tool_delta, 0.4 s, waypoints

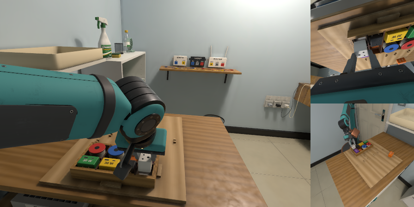R -19 305 367, 6 87 49, -99 0 13, 36. Camera 402, 1 37 93, 100 -3 0

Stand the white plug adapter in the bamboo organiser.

R515500525500500500499
